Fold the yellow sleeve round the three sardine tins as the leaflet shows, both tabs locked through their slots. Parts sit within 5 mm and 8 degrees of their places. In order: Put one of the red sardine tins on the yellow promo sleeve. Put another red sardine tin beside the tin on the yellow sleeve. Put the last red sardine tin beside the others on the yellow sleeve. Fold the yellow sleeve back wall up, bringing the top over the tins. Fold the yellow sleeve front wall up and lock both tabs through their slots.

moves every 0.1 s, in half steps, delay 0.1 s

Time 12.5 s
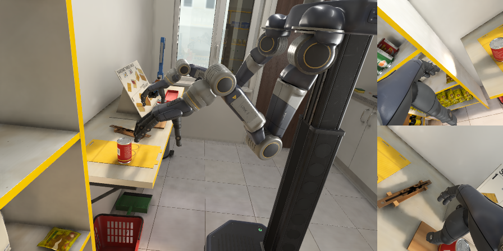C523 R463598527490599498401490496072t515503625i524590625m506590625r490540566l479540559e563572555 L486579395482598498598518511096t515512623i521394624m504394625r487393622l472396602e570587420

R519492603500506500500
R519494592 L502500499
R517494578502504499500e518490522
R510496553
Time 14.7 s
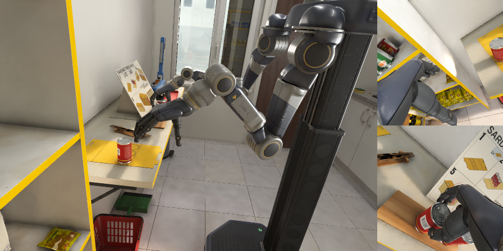C523 R468610554490600499400490500055t515513625i524582626m506582625r490540566l479539559e576576558 L486579395482598498598518511096t515512623i521394624m504394625r487393622l472396602e571587420

Rt502531492i499487498m500487496l501500497
Rt502531491i499485498m500485496r500500497
Rt502533490i498480496m500481495r500500497l501501497
Rt502530491i498481496r500500497
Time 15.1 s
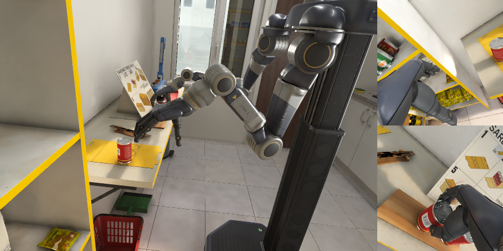C523 R468611554490600499400490500046t515519624i524579625m506579625r490540563l479539557e576576557 L486579395482598498598518511096t515512623i521394624m504394625r487393622l472396602e571587420

Rt502527493i498483497m500483496r500500497l500500498
Rt502525494i499487498m500487497r500500497l500500498
Rt501522496i499489499m500489498l500500498
Rt501519496i499490499m500490498r500501498l500501498
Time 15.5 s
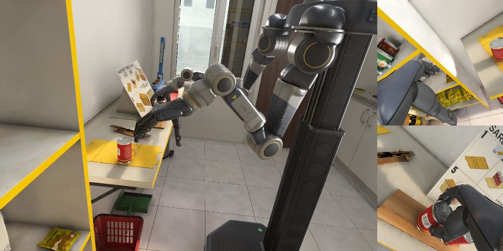C523 R468611554490600499400490500046t515517624i524578625m506578625r490540559l479540554e576576557 L486579395482598498598518511096t515512623i521394624m504394625r487393622l472396602e571587420

Rt501516497i499491499m500491498r500501498l500501498
Rt501515497
R500480494r499501499l500501499
R498452486t501517497e486486516
R493440465500498500500t501520497i499490499m500490498r500502499
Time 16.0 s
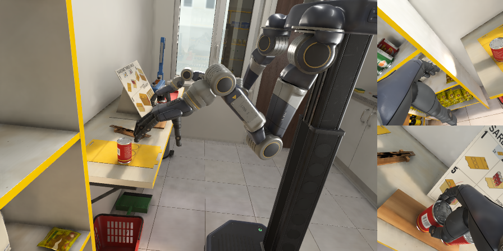C523 R468610553490600499400490500046t515517624i524578625m506578625r490541557l478541551e576576558 L486579395482598498598518511096t515512623i521394624m504394625r487393622l472396602e571587420

R487450429500496500500t501521496
R480466404500494500500
R478474396500494500500t502520496
R478476396500494500500e451486486
